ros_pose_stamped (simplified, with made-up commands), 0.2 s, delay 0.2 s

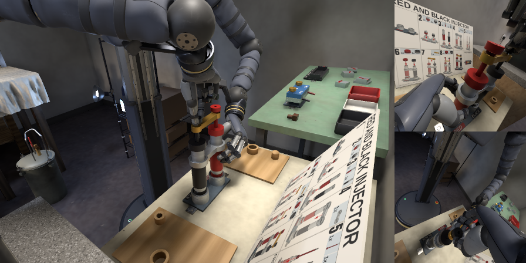R 464 -33 259, 1 -1 -100, -82 58 -1, 17, tips 15 31 123, 24 64 125, 5 64 124, -10 41 57, -22 41 51. L 426 48 106, 7 -82 -57, -100 -8 0, 30, tips 15 -25 124, 24 -70 125, 5 -71 125, -10 -43 56, -22 -42 51. Base. Camera 883 -253 475, -78 41 -47, 49 87 -6
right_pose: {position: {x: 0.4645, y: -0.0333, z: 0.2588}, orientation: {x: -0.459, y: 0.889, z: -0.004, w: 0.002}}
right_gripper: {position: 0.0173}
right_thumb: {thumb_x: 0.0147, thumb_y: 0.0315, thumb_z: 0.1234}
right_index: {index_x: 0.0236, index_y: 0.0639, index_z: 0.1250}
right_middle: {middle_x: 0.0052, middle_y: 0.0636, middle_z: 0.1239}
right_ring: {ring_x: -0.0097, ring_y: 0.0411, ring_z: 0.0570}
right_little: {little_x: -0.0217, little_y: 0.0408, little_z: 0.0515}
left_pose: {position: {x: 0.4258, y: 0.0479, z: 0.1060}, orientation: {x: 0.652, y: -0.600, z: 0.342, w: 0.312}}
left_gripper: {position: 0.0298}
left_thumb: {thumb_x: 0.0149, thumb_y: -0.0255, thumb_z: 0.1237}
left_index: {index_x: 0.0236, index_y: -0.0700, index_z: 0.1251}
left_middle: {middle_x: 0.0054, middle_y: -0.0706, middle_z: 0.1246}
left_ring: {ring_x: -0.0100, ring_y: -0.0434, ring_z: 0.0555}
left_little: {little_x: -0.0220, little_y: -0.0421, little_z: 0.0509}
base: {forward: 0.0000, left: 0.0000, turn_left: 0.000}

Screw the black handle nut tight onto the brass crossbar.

right_pose: {position: {x: 0.4636, y: -0.0351, z: 0.2547}, orientation: {x: -0.069, y: 0.998, z: -0.002, w: 0.002}}
right_gripper: {position: 0.0026}
right_thumb: {thumb_x: 0.0181, thumb_y: 0.0603, thumb_z: 0.1115}
right_index: {index_x: 0.0215, index_y: 0.0474, index_z: 0.1188}
right_middle: {middle_x: 0.0052, middle_y: 0.0499, middle_z: 0.1182}
right_ring: {ring_x: -0.0107, ring_y: 0.0427, ring_z: 0.0554}
right_little: {little_x: -0.0214, little_y: 0.0409, little_z: 0.0512}
left_pose: {position: {x: 0.4253, y: 0.0488, z: 0.1022}, orientation: {x: 0.654, y: -0.600, z: 0.340, w: 0.312}}
left_gripper: {position: 0.0149}
left_thumb: {thumb_x: 0.0156, thumb_y: -0.0604, thumb_z: 0.1098}
left_index: {index_x: 0.0216, index_y: -0.0506, index_z: 0.1191}
left_middle: {middle_x: 0.0052, middle_y: -0.0535, middle_z: 0.1186}
left_ring: {ring_x: -0.0103, ring_y: -0.0428, ring_z: 0.0556}
left_little: {little_x: -0.0216, little_y: -0.0421, little_z: 0.0511}
